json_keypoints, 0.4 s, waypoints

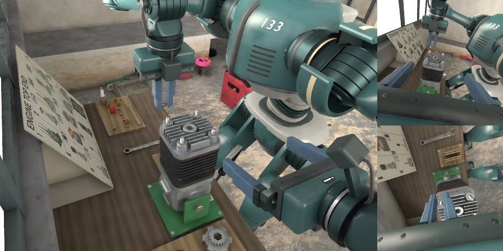R 359 40 1013, 0 -2 -100, -100 1 0, 15. L 311 304 1072, 1 -97 -26, -100 0 0, 110. Base. Camera 563 511 1366, -39 -67 -63, -89 45 6
{"right": {"points": [359.6, 43.0, 1133.4, 376.4, 40.2, 1013.3, 341.5, 40.4, 1013.5]}, "left": {"points": [310.2, 420.4, 1103.6, 246.1, 304.2, 1072.2, 375.6, 304.8, 1072.5]}, "base": [0.0, 0.0, 0.000]}

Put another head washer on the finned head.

{"right": {"points": [360.7, 71.5, 1134.9, 376.1, 69.4, 1014.9, 345.1, 69.6, 1014.9]}, "left": {"points": [310.3, 420.3, 1103.6, 246.2, 304.1, 1072.1, 375.8, 304.8, 1072.6]}}
